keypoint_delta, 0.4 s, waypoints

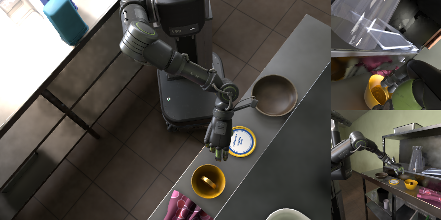R 46 1217 262, 1 96 -29, -26 -27 -93, 36, tips 16 24 113, 25 75 114, 6 77 114, -12 46 64, -26 44 58. Camera 1345, -12 94 32, 99 12 0

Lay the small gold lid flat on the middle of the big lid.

R468503443511500492476497499t500499500i501502500m500500500r499500500l500500501
